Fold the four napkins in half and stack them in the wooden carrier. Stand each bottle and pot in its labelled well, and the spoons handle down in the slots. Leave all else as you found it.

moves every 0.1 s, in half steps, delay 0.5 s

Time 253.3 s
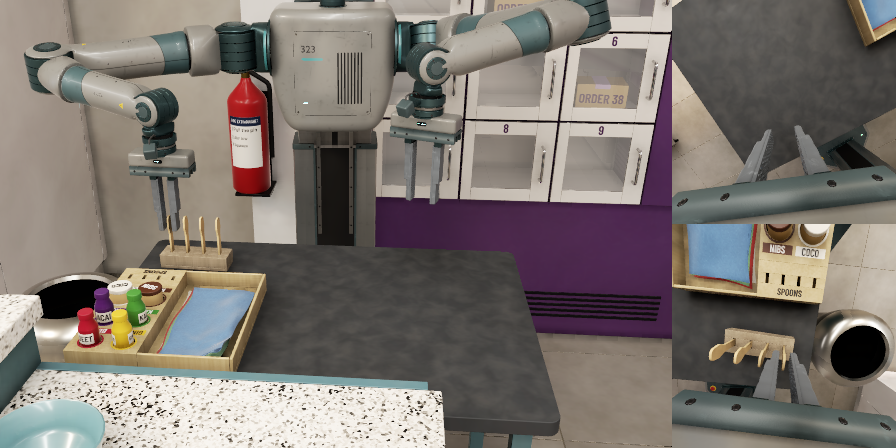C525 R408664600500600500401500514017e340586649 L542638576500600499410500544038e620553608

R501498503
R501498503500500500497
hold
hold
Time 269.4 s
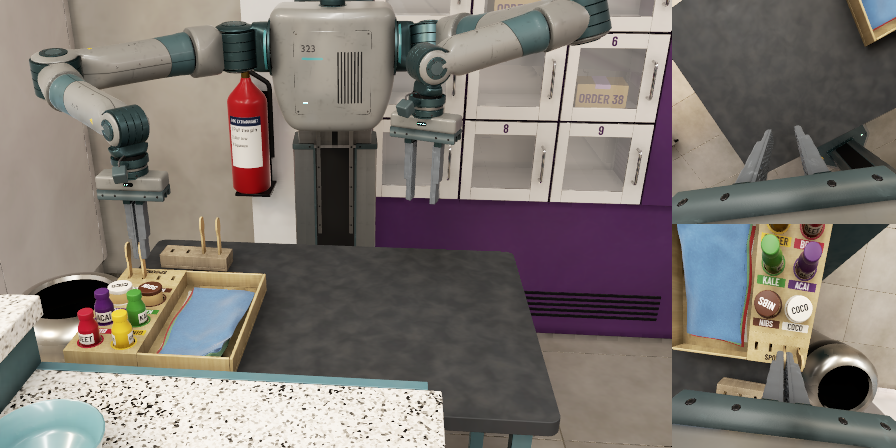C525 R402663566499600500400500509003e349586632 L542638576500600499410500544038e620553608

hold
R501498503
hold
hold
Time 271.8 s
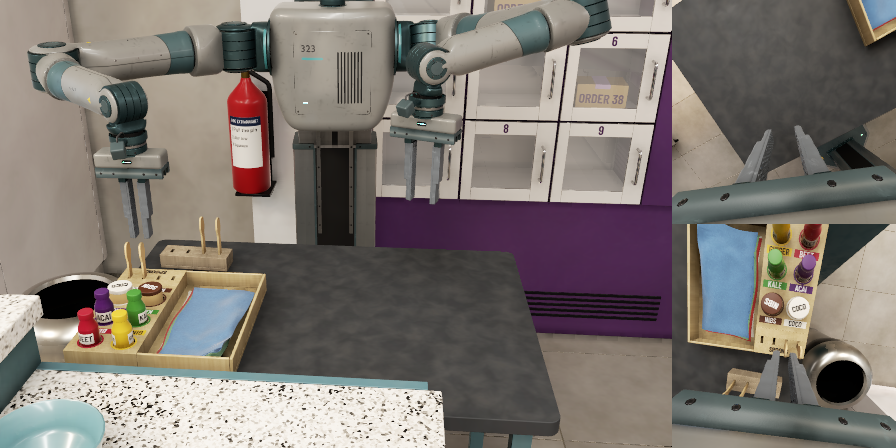C525 R403651568500600500400500509016e348582633 L542638576500600499410500544038e620553608

R554500570501504498503
R554504570
R552510570
R543530555502502501500
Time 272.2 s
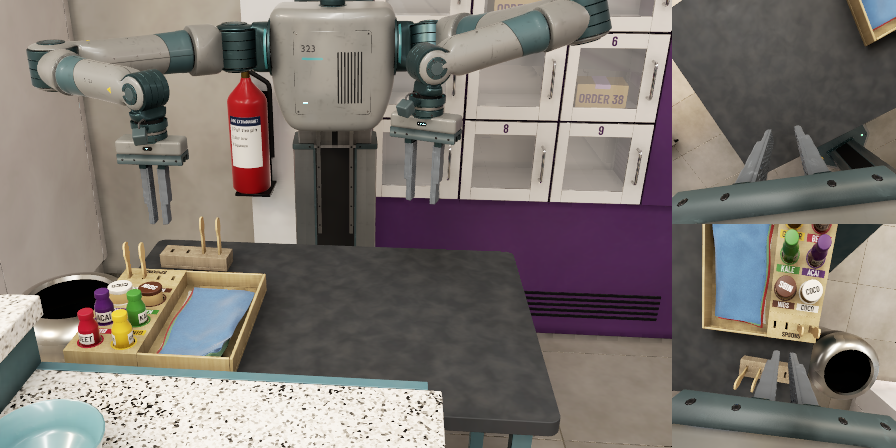C525 R411649578500600499401500511016e347581635 L542638576500600500410500544038e620553608

R532550540
R517562522
R508560512
R502546505
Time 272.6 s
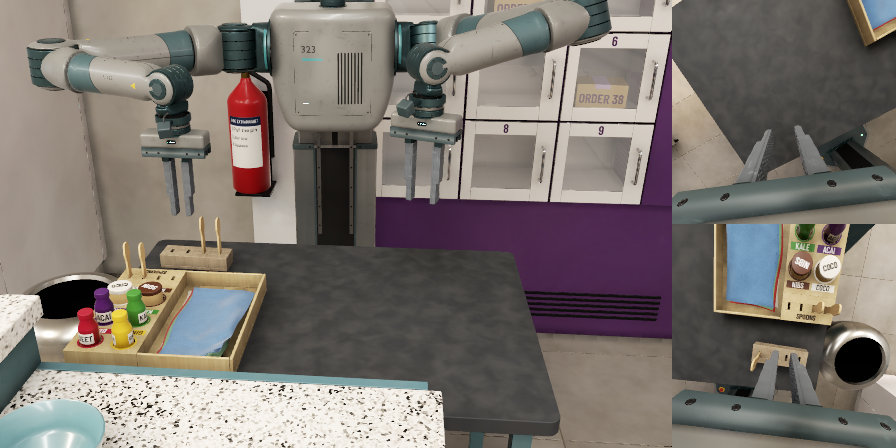C525 R420650590500600499401500513019e348580634 L542638576500600500410500544038e620553608

R501532503
R501518503
hold
hold
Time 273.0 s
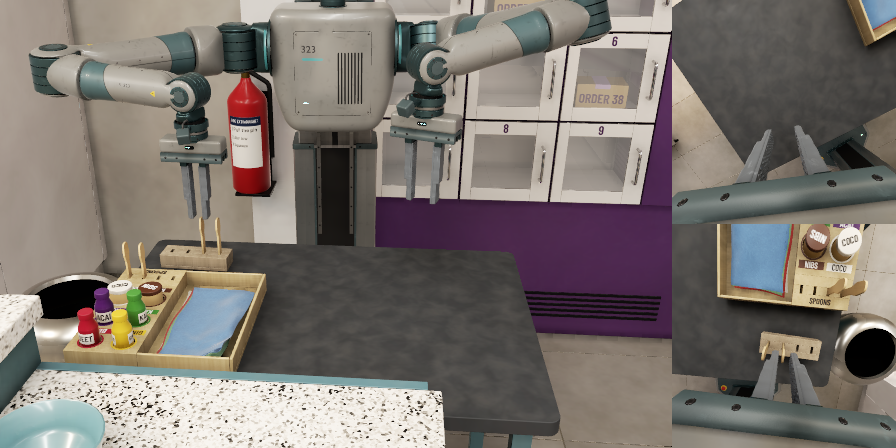C525 R426657597500600500401500514019e349584632 L542638576500600499410500544038e620553608

R501498503498500499496
hold
R501498503500500500496
hold
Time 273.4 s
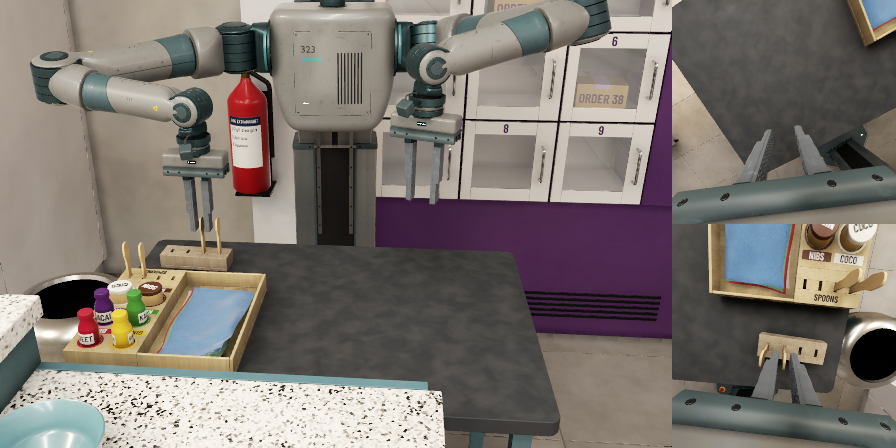C525 R426663597500600500401500514019e349587632 L542638576500600499410500544038e620553608

R502498501500500500497
hold
R499498502500500500497
hold
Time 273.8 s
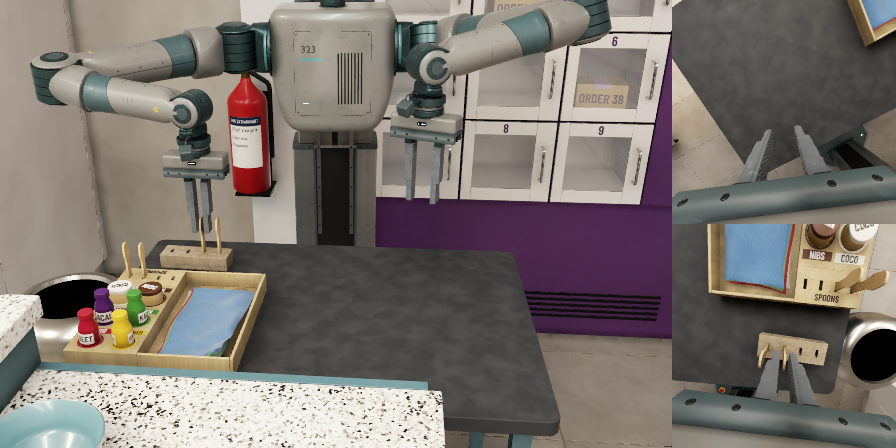C525 R426664597500600500401500514015e349588632 L542638576500600499410500544038e620553608

hold
hold
R502490501500500500497
R502482501
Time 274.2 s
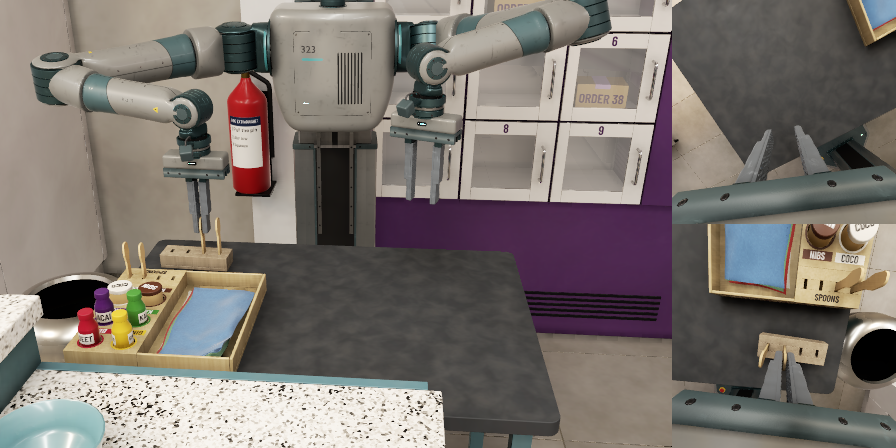C525 R426664597500600500401500514008e349588632 L542638576500600499410500544038e620553608

R502468501
R501456503498500499506e500474500
R500440500
R496430494
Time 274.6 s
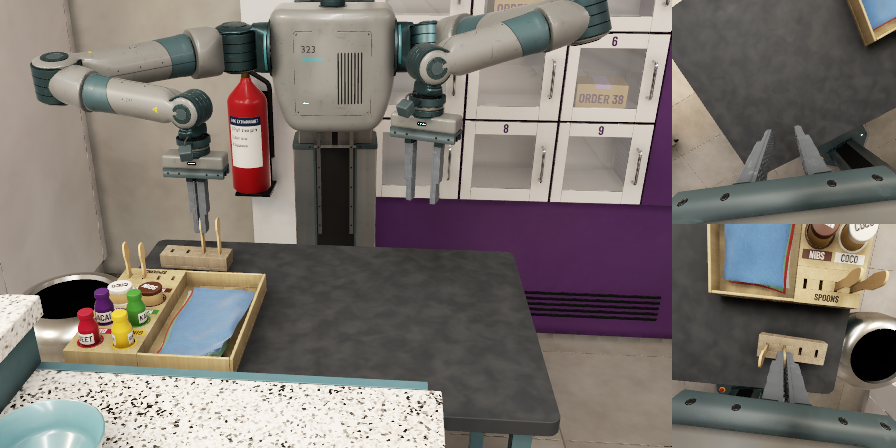C525 R426664597500600500401500514003e349588632 L542638576500600499410500544038e620553608

R487436478
R479452460502498501500
R470472443
R467486436500496500500
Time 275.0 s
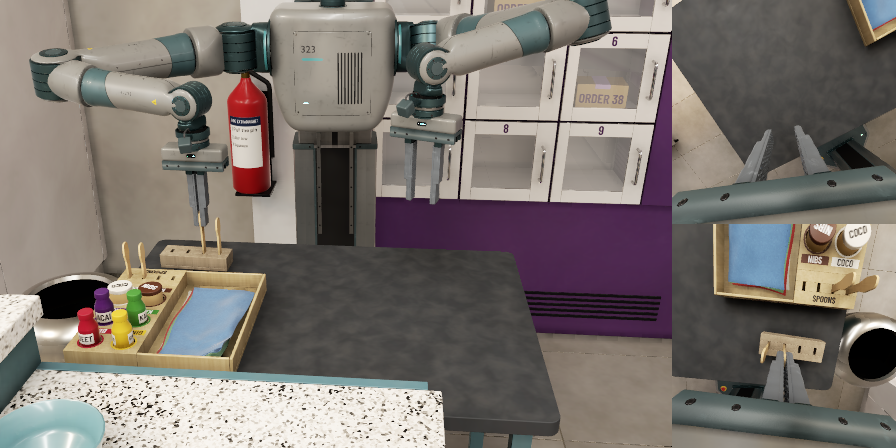C525 R426659597500600500401500514003e349586632 L542638576500600499410500544038e620553608

R462494432
R462496432
R462498432497498501500
R462498432499496502500e510498485
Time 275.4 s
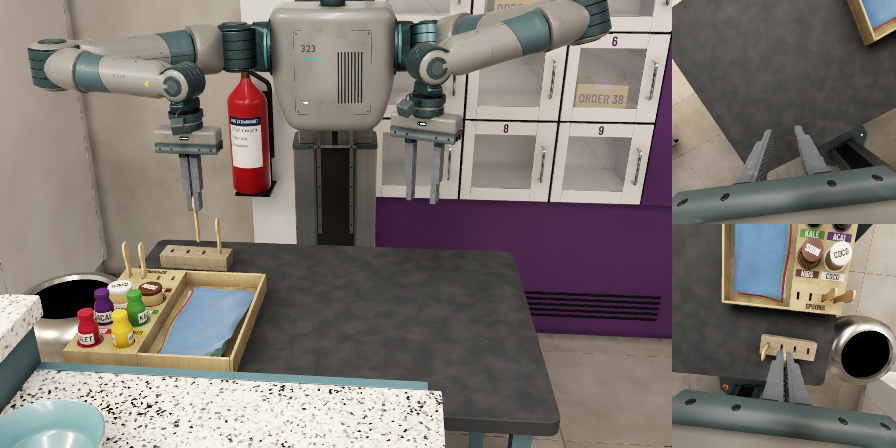C525 R424649593501600500401501514003e349580633 L542638576500600499410500544038e620553608

R463500430e514498480
R464502432e514500480
R470514445497498501500e514506482
R479524460e510512487
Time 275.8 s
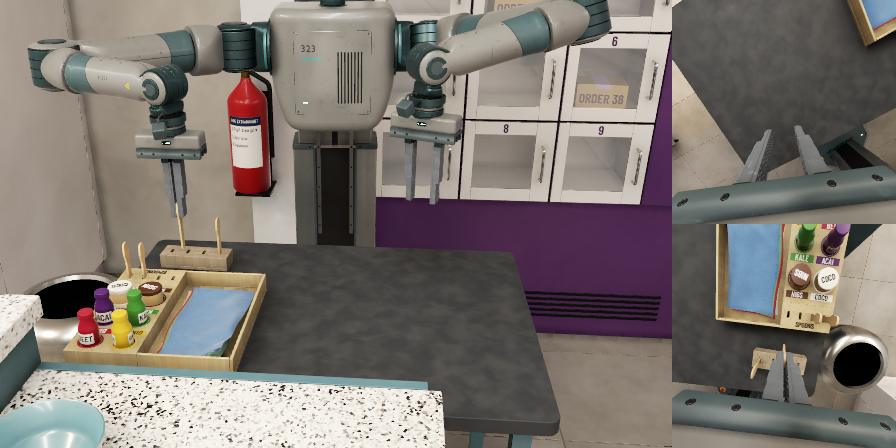C525 R418648581501600500401501512003e349580632 L542638576500600499410500544038e620553608

R487526478e505514493
R493522491e504510495
R499514497
hold
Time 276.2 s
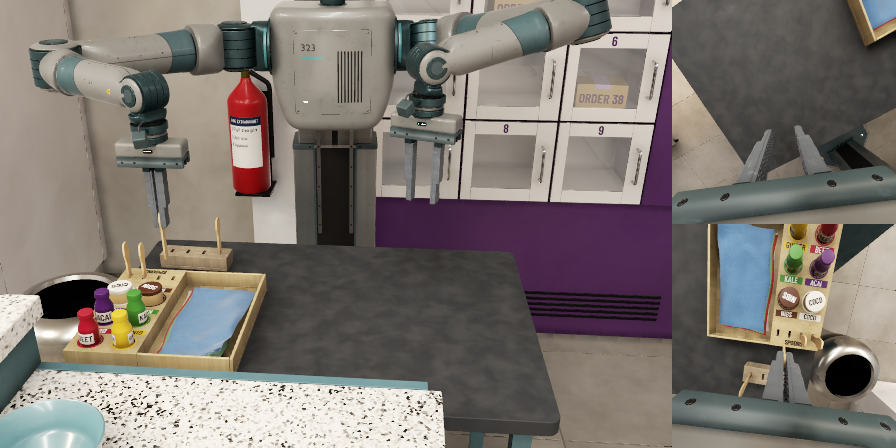C525 R411649569501600501401500510003e351580630 L542638576500600499410500544038e620553608

hold
R501498503
hold
hold
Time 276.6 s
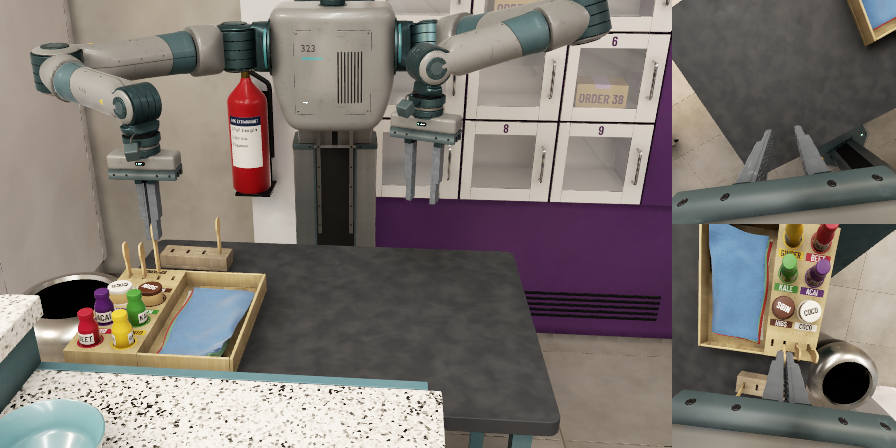C525 R409653565500600500400500510003e352582629 L542638576500600499410500544038e620553608

hold
R501500503
R501502503
R501504503
R501504503
R501504503
R501504503
R501504503
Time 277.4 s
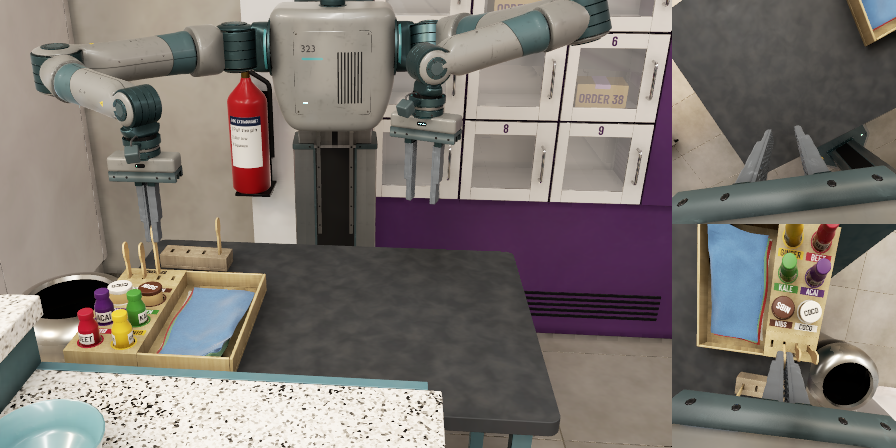C525 R409654565500600500400500510003e352582629 L542638576500600499410500544038e620553608

R501504503
R502504501
R502506501
R502508501
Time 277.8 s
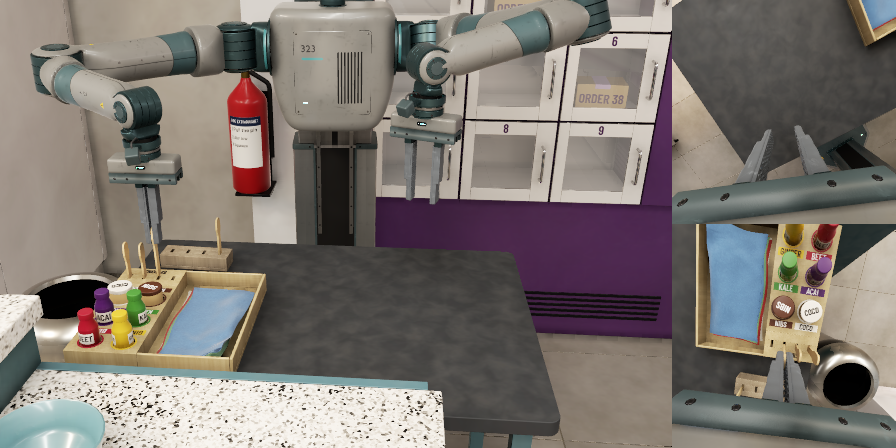C525 R409655565500600500400500510003e352582629 L542638576500600499410500544038e620553608

R501510503
R501512503
R501512503
R499512502
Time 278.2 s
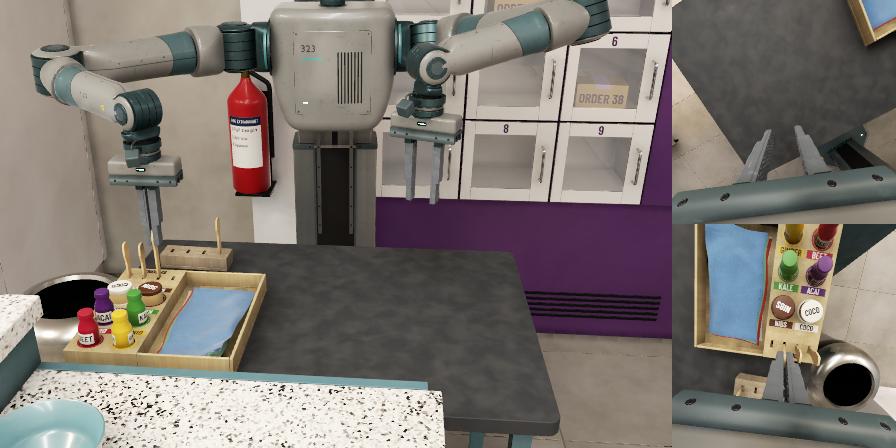C525 R409656565500600500400500510003e352583629 L542638576500600499410500544038e620553608

R499512502
R501512503
R501514503
R501514503
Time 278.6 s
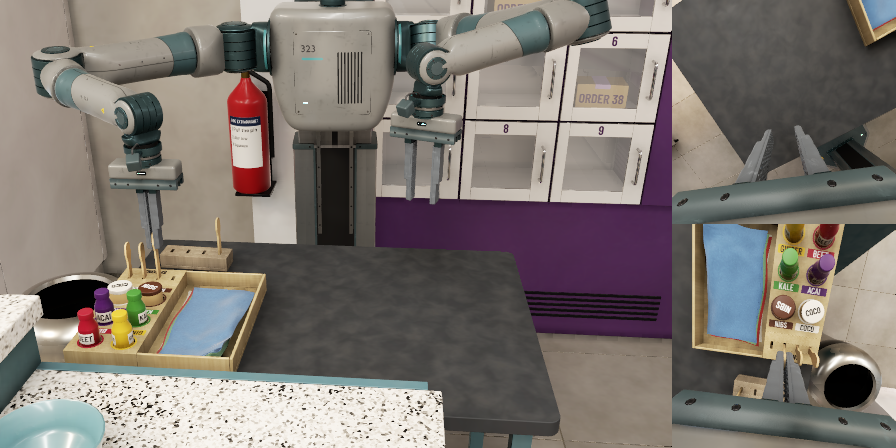C525 R409658565500600500400500510003e352584628 L542638576500600499410500544038e620553608

R501512503
R502508501
R502504501
R501504503
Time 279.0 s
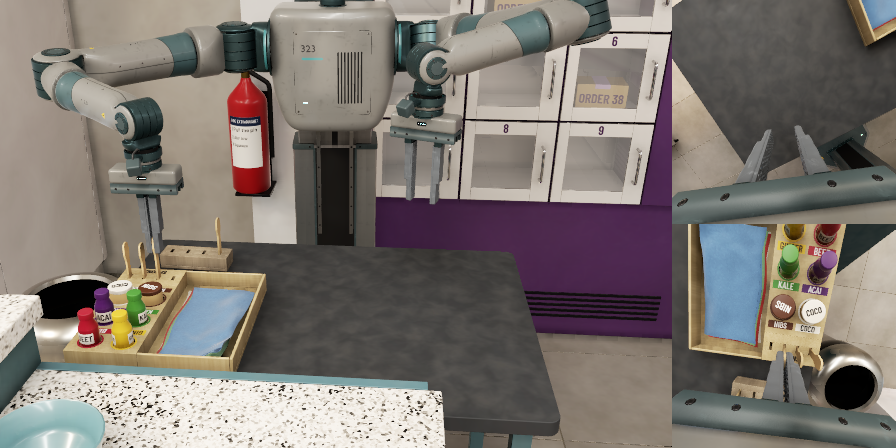C525 R409660565500600500400500510003e352585628 L542638576500600499410500544038e620553608

R501504503
hold
R501502503
R501502503
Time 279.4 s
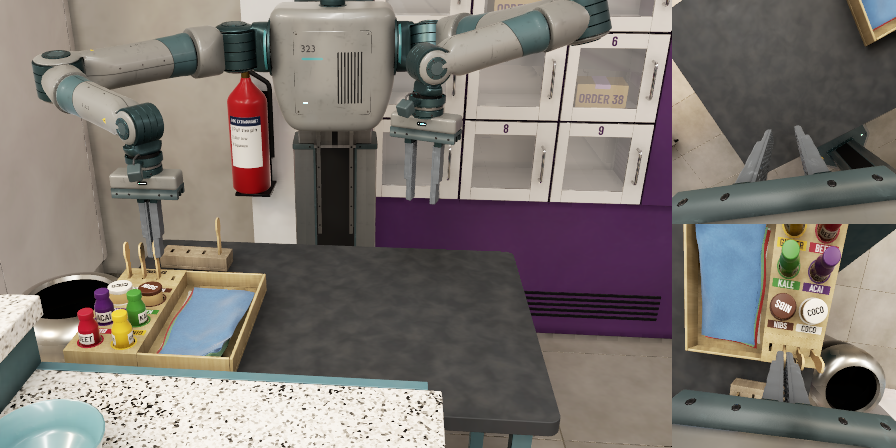C525 R409662565500600500400500510003e352586628 L542638576500600499410500544038e620553608

R501502503
R501502503
hold
R499502502
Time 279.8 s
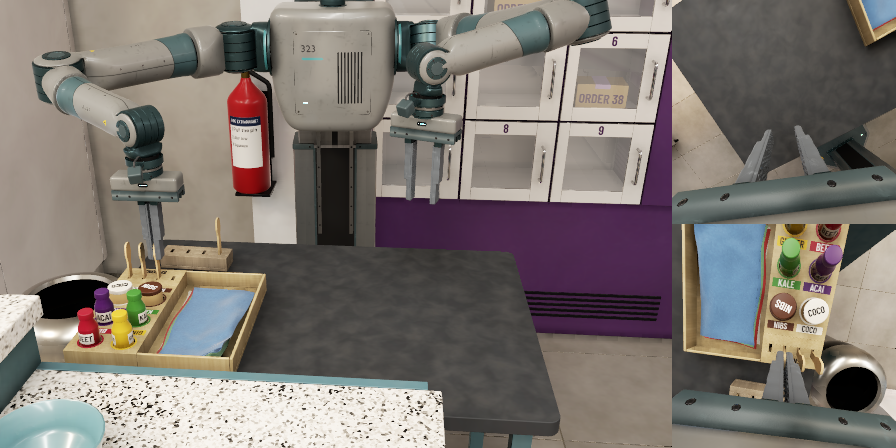C525 R409663565500600500400500510003e352586628 L542638576500600499410500544038e620553608

R501498503
hold
hold
hold
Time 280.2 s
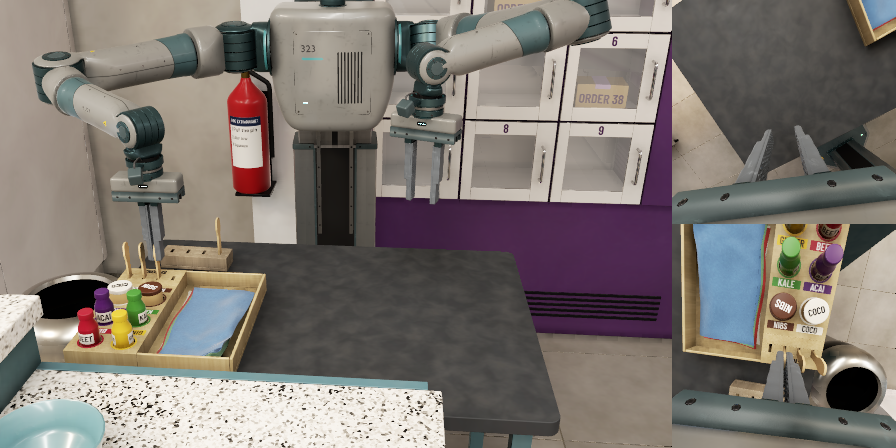C525 R409664565500600500400500510003e352587628 L542638576500600499410500544038e620553608

hold
hold
hold
hold
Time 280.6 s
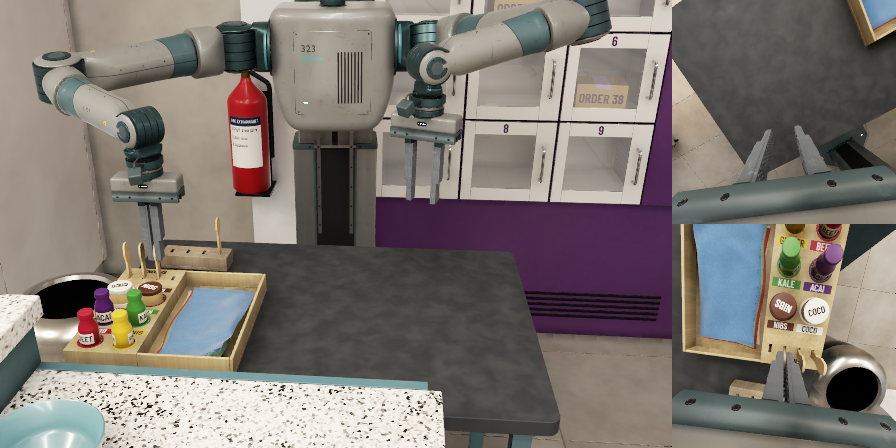C525 R409664565500600500400500510003e352587628 L542638576500600499410500544038e620553608

hold
hold
hold
R499498502500500500513
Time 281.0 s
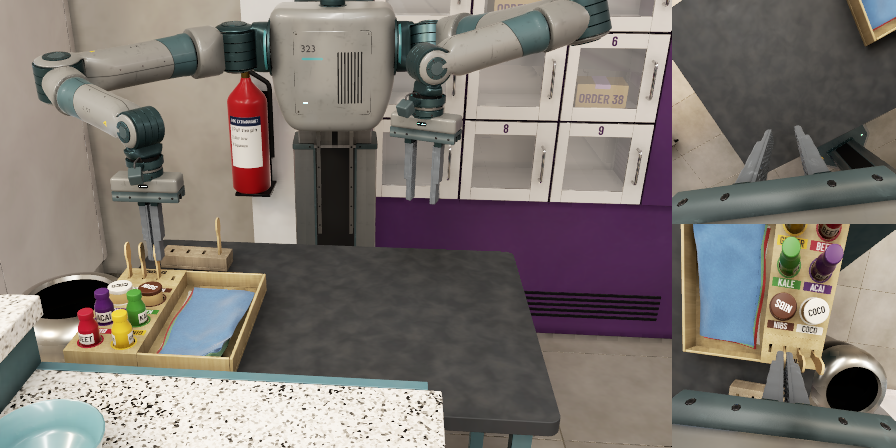C525 R409664565500600500400500510003e352587628 L542638576500600499410500544038e620553608

hold
R499490502502500501500
R502480501
R502464501
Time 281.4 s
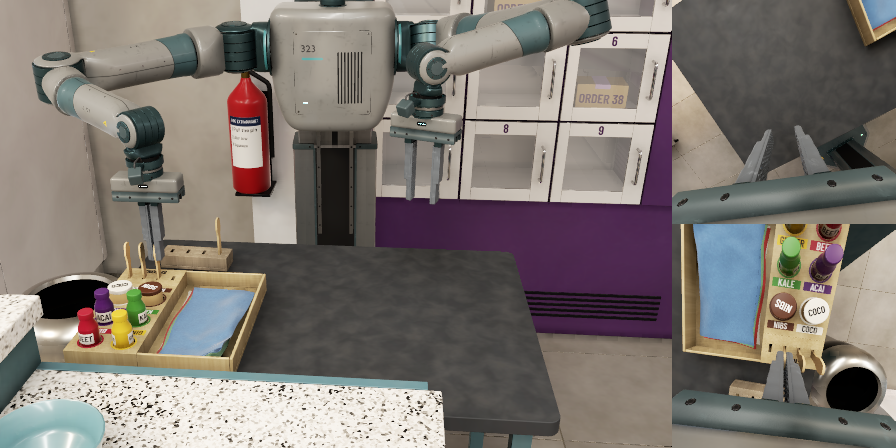C525 R409664565500600500400500510003e352587628 L542638576500600499410500544038e620553608

R504450501
R504436506
R510428513
R524440531
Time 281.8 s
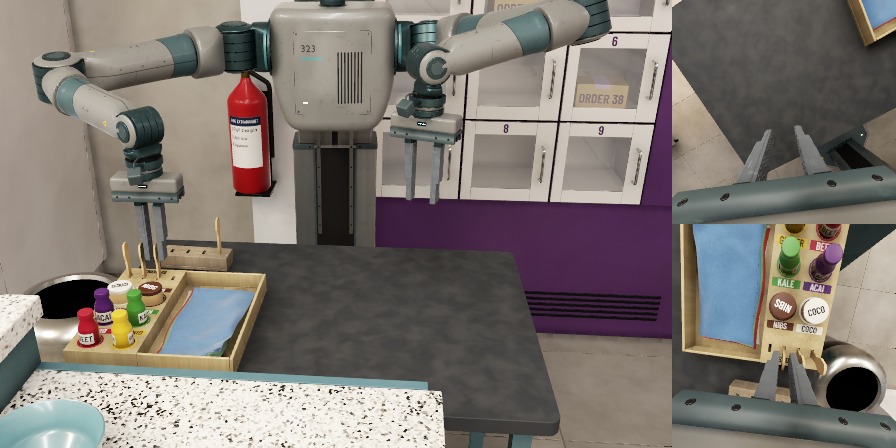C525 R409664565500600500400500510016e352587628 L542638576500600499410500544038e620553608

R539460548500502500500
R551482563
R556494567500504500500e504496495
R557500569e507496492
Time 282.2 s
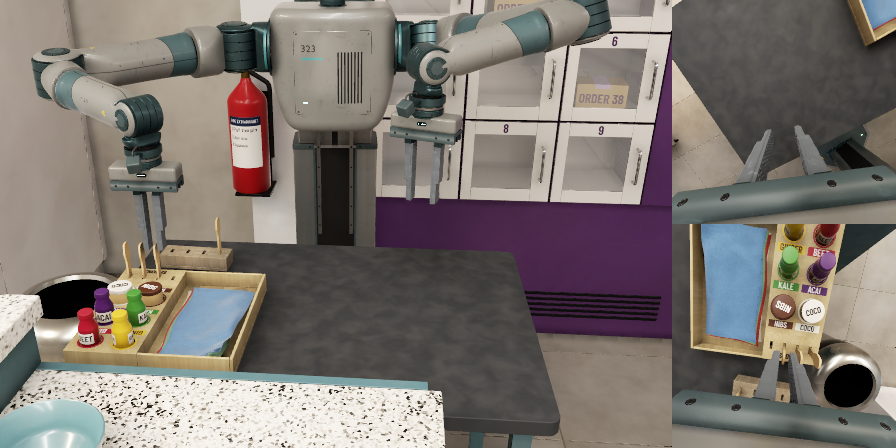C525 R409657565500600500400500510016e352584628 L542638576500600499410500544038e620553608

R559502570e505496491
R559502570501502498500
R559500570501504498503
R557504569
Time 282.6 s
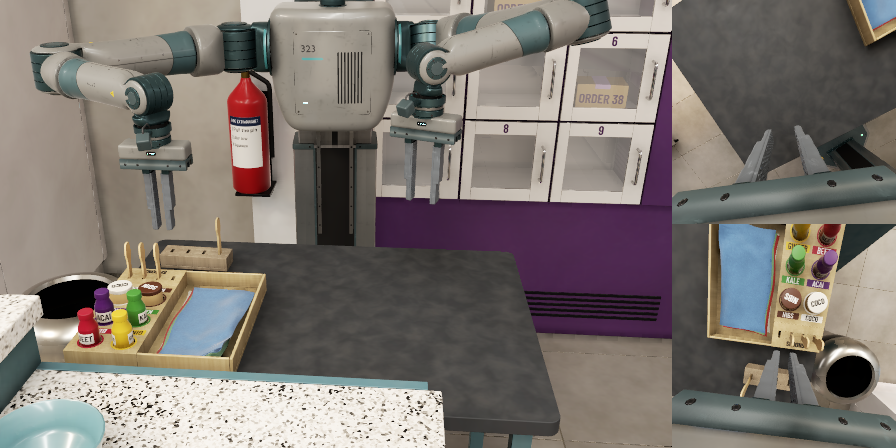C525 R414649572500600500401500511016e351581629 L542638576500600499410500544038e620553608

R556508567
R545528554
R532550538502502501500
R517562522
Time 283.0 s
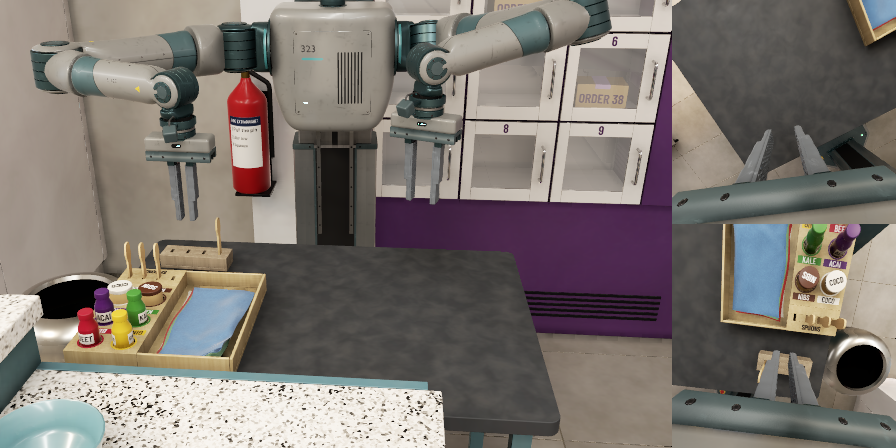C525 R424649583500600500401500512016e352580628 L542638576500600499410500544038e620553608

R508560512
R502548505
R499534502
hold
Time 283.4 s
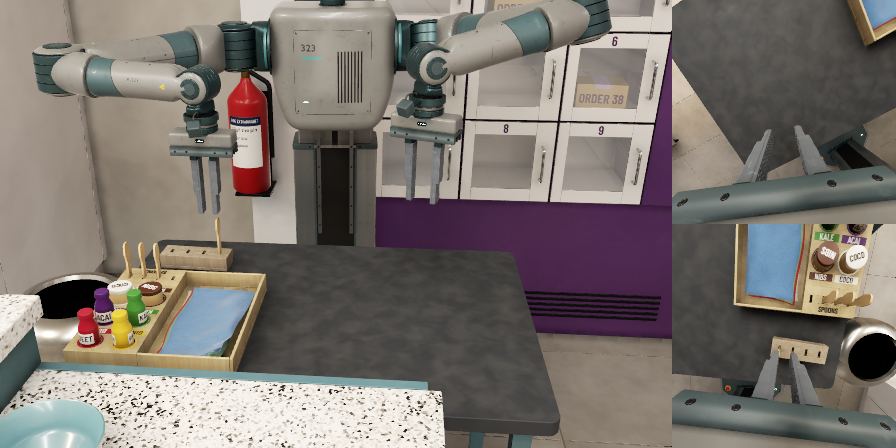C525 R433651593500600500401500513019e354582625 L542638576500600499410500544038e620553608

hold
R501500503
R501500503500500500496
hold
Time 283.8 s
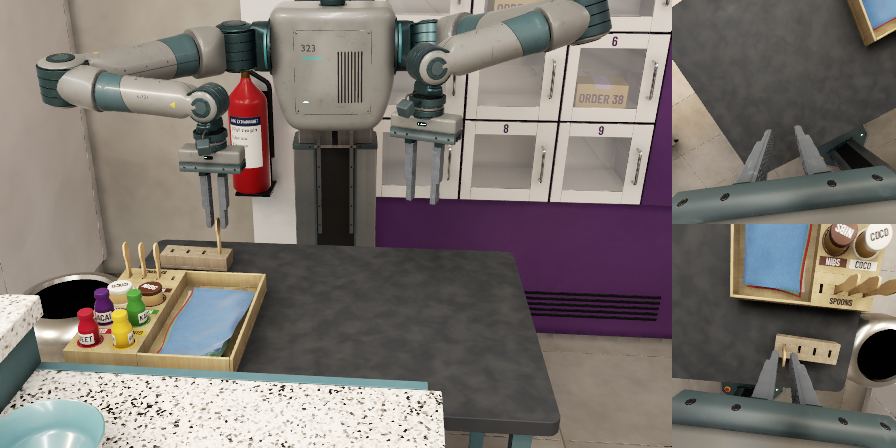C525 R435661596500600501401499514019e356587624 L542638576500600500410500544038e620553608

hold
R501498503498500499496
hold
R499498502500500500497
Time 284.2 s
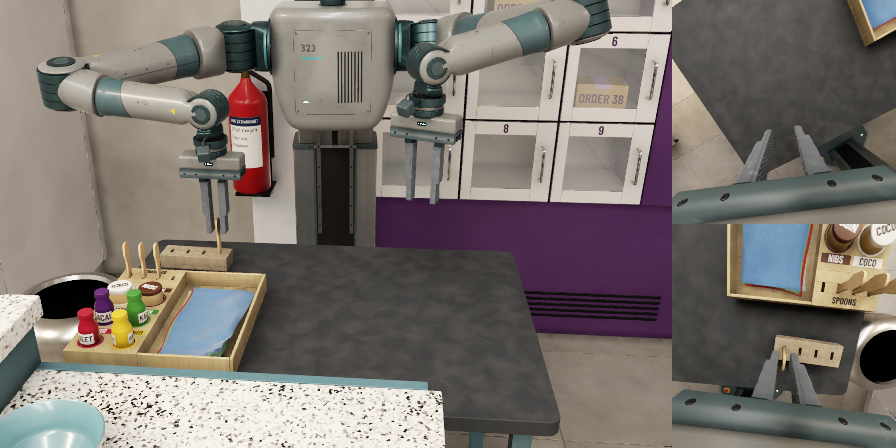C525 R435664596500600501401500514019e356589624 L542638576500600499410500544038e620553608

hold
R499498502500500500497
hold
hold
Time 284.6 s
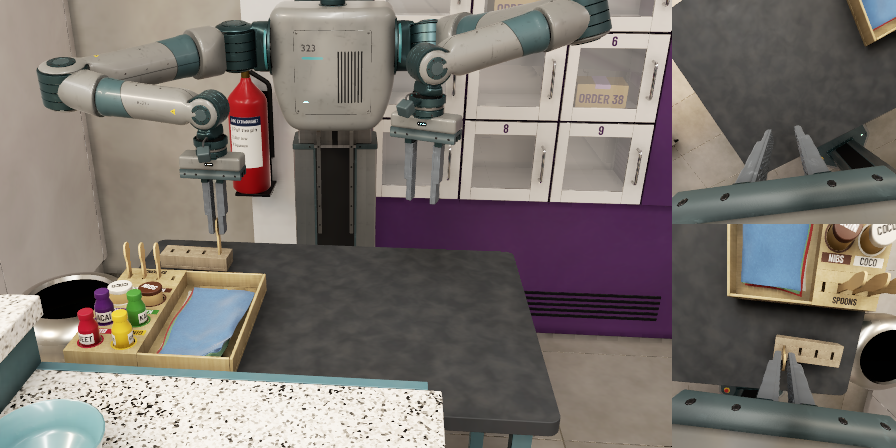C525 R435664596500600500401500514011e356589624 L542638576500600499410500544038e620553608

hold
hold
R502498501500500500506
hold
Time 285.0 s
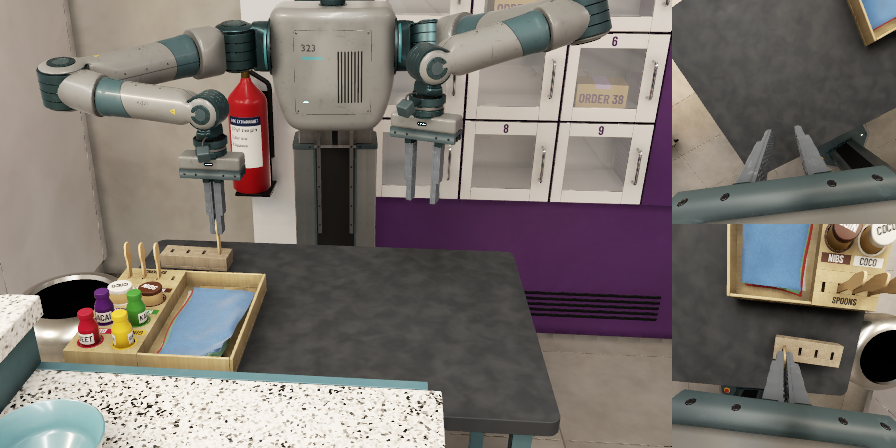C525 R435664596500600500401500514003e355589624 L542638576500600499410500544038e620553608

hold
hold
hold
R501492503
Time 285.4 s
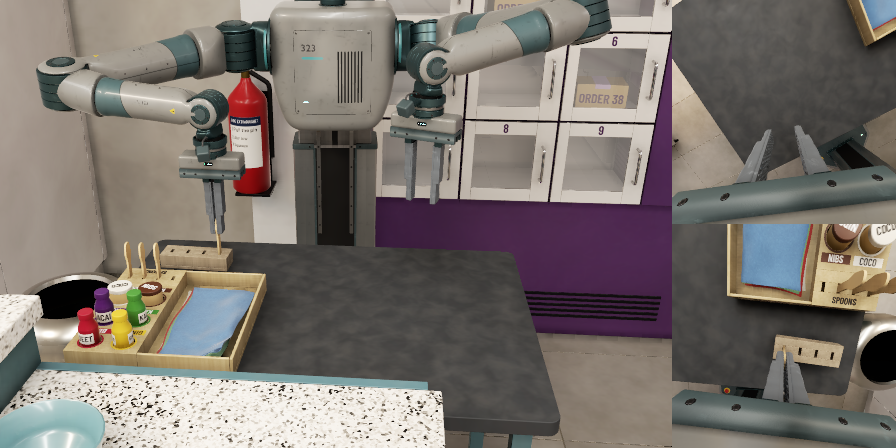C525 R435664596500600500401500514003e355589624 L542638576500600499410500544038e620553608

R501482503e501484496
R499468502
R499454502
R498440499
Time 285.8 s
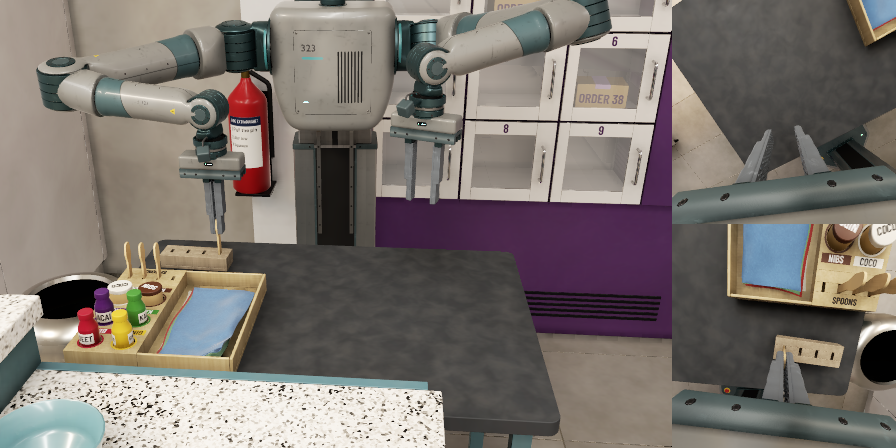C525 R435664596500600500401500514003e355589624 L542638576500600499410500544038e620553608

R498432495
R487438478500498500500
R477452461
R468470445500498500500
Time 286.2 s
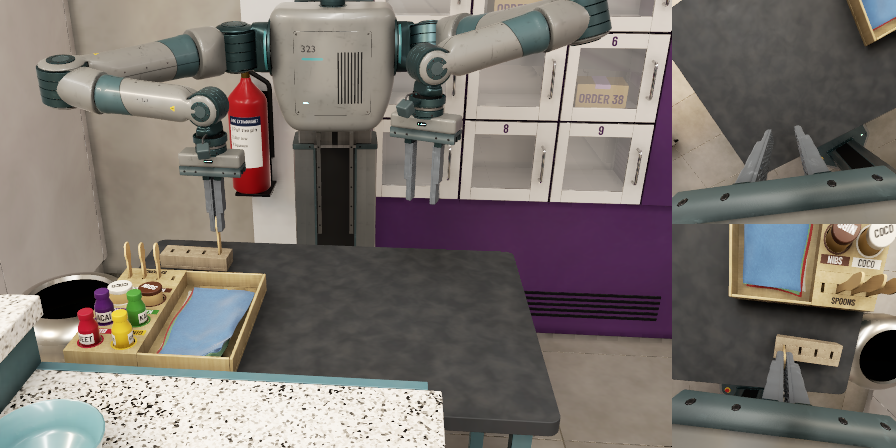C525 R435662596500600500401500514003e355587624 L542638576500600500410500544038e620553608

R462486438499498502500
R460494433499496502500
R460498433
R460498433
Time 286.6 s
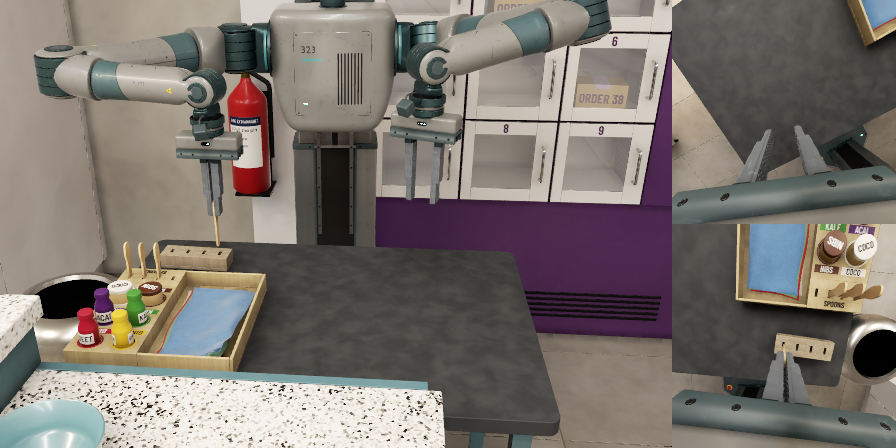C525 R434652595500600500401500514003e355582624 L542638576500600499410500544038e620553608

R460498433498498499500e504498495
R460500433498496499500e507494492
R461502434e508496490
R469514447
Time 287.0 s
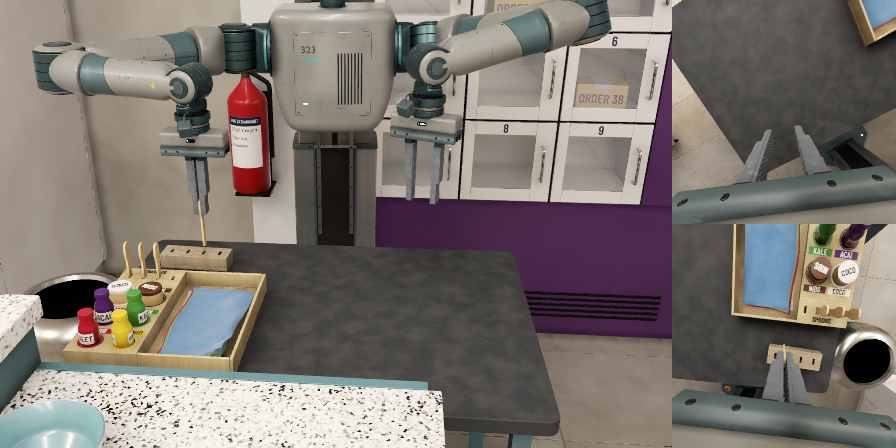C525 R428648585500600501401500512003e354580625 L542638576500600499410500544038e620554608

R477522461499498502500
R487528478
R495524492
R499514497
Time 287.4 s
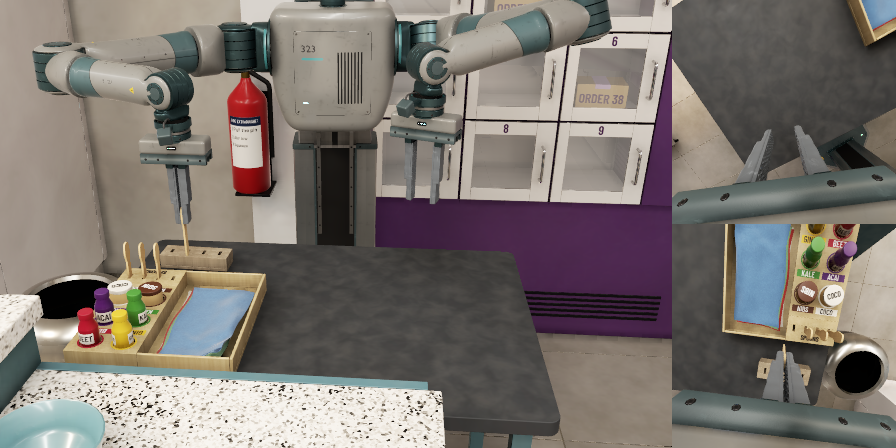C525 R421648573500600501401500511003e354580625 L542638576500600499410500544038e620553608

hold
hold
R501498503
hold
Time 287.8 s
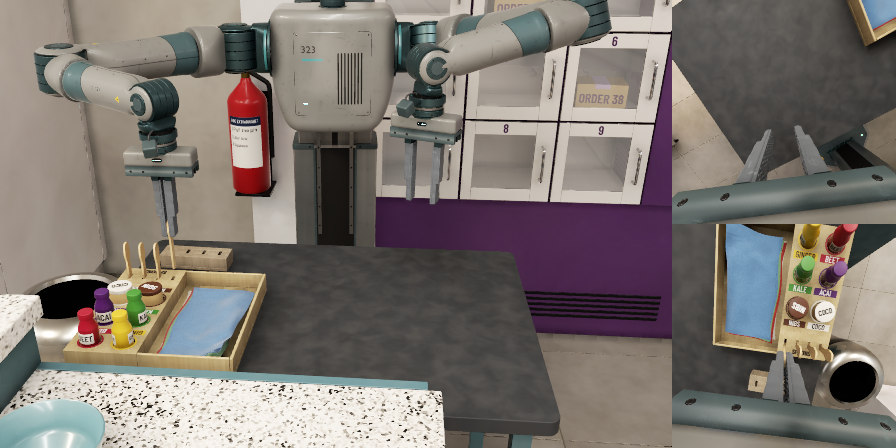C525 R417652565500600501400500509003e355581624 L542638576500600499410500544038e620553608

hold
hold
hold
hold
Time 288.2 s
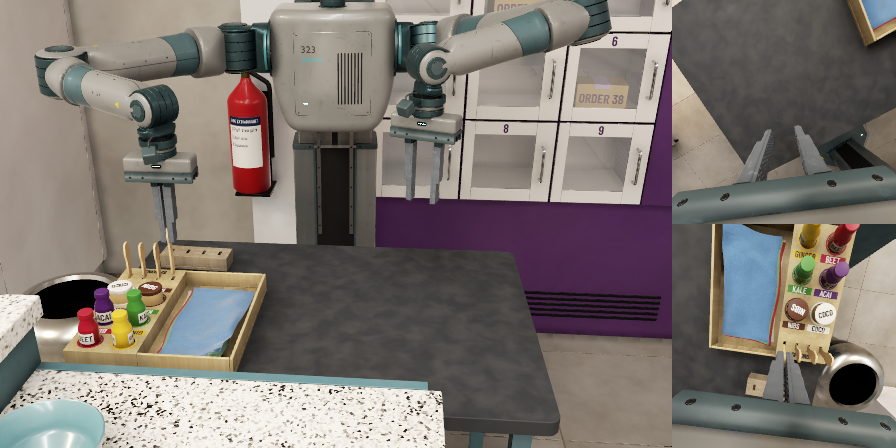C525 R417654564500600501400500509003e356582623 L542638576500600499410500544038e620553608

hold
hold
hold
R500500500
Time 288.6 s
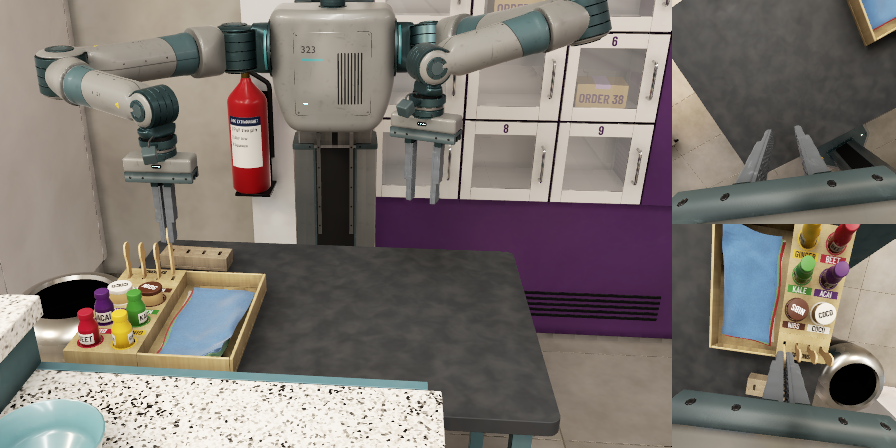C525 R417654564500600501400500509003e356582624 L542638576500600499410500544038e620553608

hold
R500502500
R499504502
R499504502
